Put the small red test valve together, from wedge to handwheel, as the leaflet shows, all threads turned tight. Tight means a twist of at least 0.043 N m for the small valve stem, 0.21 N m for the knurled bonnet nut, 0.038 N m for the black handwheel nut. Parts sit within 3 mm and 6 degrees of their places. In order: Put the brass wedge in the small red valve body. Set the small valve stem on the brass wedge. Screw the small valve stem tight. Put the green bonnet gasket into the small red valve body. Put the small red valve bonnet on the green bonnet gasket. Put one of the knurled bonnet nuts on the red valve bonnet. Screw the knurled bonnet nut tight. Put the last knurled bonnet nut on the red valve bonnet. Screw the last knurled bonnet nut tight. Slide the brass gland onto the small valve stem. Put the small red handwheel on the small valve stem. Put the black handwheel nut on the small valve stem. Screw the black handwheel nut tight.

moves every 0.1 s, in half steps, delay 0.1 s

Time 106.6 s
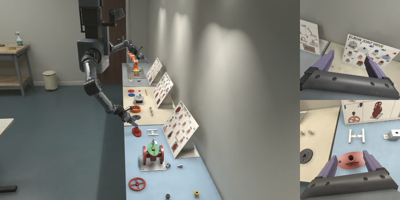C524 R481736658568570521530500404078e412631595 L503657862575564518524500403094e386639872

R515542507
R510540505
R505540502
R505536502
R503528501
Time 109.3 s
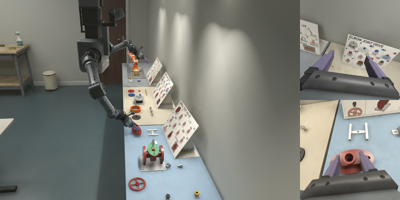C524 R484746660568570521530500404056e418639600 L503657862575564518524500403094e386639872

R501400497501502497500e467442470
R502398499501504497500
R504396499501504497500
R505396496500504500500
R506398487500504500500
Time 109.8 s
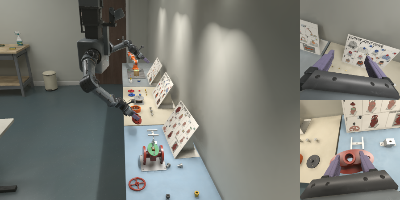C524 R484719660568570520527500404056e408624592 L503657862575564518524500403094e386639872

R512402474501506497500
R520420450501506497500
R528438427500504500500
R533462411500504500500
R533480404499506498500
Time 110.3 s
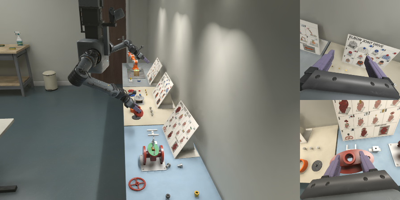C524 R489698647569570517523501403056e393612589 L503657862575564518524500403094e386639872

R532488403499506498500
R533490404499504498500
R534490404499504498500
R533492404499506498500
R532490403
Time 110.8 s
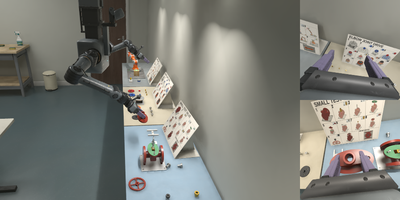C524 R498696621570570514519501402056e387609589 L503657862575564518524500403094e386639872

R533490404499504498500
R534490404499506498500
R533492404
R532492403500504500500
R532490403498504501500
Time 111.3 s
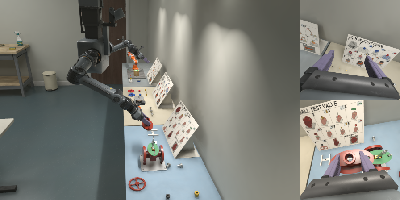C524 R506695594571570512515501401056e390609589 L503657862575564518524500403094e386639872

R533490404497506499500
R531490407499506498500e537502501
R527492413e543500501
R525490424499504498500
R515502456
